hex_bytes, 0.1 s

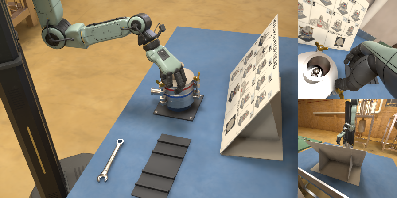R -2 940 1266, 0 100 1, 68 1 -73, 54, tips 29 15 149, 31 88 149, 8 89 150, -13 49 79. Base. Camera 1110, -6 62 78, 100 9 0

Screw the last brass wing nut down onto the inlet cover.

800800800800800800AB67ED80E7FA800800800800800800800800800800800800
